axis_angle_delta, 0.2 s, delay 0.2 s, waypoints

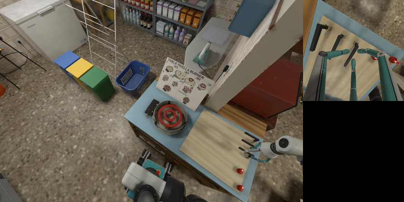R 482 -518 911, -1 -3 -100, -99 15 0, 31, tips 0 -22 199, 19 11 200, -19 11 199. Base. Camera 105 19 1799, 42 23 -88, 47 -88 -1

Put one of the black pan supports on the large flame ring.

position: 0.0 0.0 -0.9; rotation: -0.52 -0.81 -0.26 0.9; gripper: 3.1; thumb: 0.0 0.0 0.0; index: 0.1 0.0 0.0; middle: 0.0 0.0 0.0
base: 0.0 0.0 0.0
